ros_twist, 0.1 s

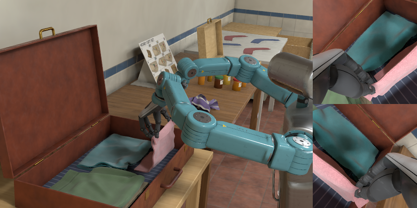R 638 -86 163, -26 0 -97, 97 2 -26, 0, tips 15 37 126, 22 52 126, 6 50 125. L 633 104 162, -26 0 -97, -97 -2 26, 0, tips 15 -36 126, 21 -51 126, 6 -51 126. Base. Camera 64 1562 830, 34 -88 -33, -92 -38 6

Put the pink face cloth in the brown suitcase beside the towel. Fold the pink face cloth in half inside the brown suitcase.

right_twist: {linear: {x: -0.011, y: 0.002, z: -0.019}, angular: {x: -0.05, y: 0.11, z: 0.00}}
right_gripper: {position: 0.000}
right_thumb: {thumb_x: 0.000, thumb_y: 0.000, thumb_z: 0.000}
right_index: {index_x: 0.000, index_y: 0.000, index_z: 0.000}
right_middle: {middle_x: 0.000, middle_y: 0.000, middle_z: 0.000}
left_twist: {linear: {x: -0.011, y: 0.004, z: -0.020}, angular: {x: 0.03, y: 0.08, z: 0.00}}
left_gripper: {position: 0.000}
left_thumb: {thumb_x: 0.000, thumb_y: 0.000, thumb_z: 0.000}
left_index: {index_x: 0.000, index_y: 0.000, index_z: 0.000}
left_middle: {middle_x: 0.000, middle_y: 0.000, middle_z: 0.000}
cmd_vel: {linear: {x: 0.000, y: 0.000}, angular: {z: 0.00}}
